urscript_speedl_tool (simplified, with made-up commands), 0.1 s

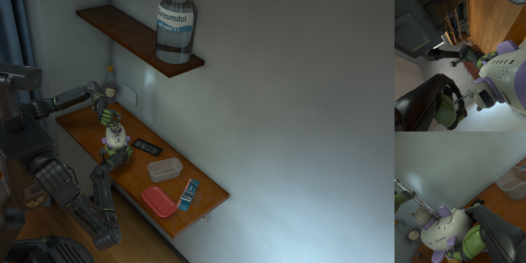R -222 1190 1301, -30 20 93, 95 1 31, 73, tips 16 3 125, 21 92 126, 4 90 125, -12 85 121, -28 104 102. L -214 1048 1305, 93 20 -30, 32 -8 94, 0, tips 19 -36 107, 19 -54 107, 7 -45 62, -10 -43 55, -22 -42 50. Base. Camera 1271, 9 62 78, 99 -14 0

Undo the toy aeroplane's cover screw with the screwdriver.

right: speedl(in_tool([0.000, 0.000, 0.000, 0.00, 0.00, 0.00]), a=5)
right: rq_move(100)
right: set_thumb([0.000, 0.000, 0.000])
right: set_index([0.000, 0.000, 0.000])
right: set_middle([0.000, 0.000, 0.000])
right: set_ring([0.000, 0.000, 0.000])
right: set_little([0.000, 0.000, 0.000])
left: speedl(in_tool([-0.014, 0.011, -0.001, -0.40, -0.01, -0.04]), a=5)
left: rq_move(254)
left: set_thumb([0.000, 0.000, 0.000])
left: set_index([0.000, 0.000, 0.000])
left: set_middle([0.000, 0.000, 0.000])
left: set_ring([0.000, 0.000, 0.000])
left: set_little([0.000, 0.000, 0.000])
set_base([0.000, 0.000, 0.00])
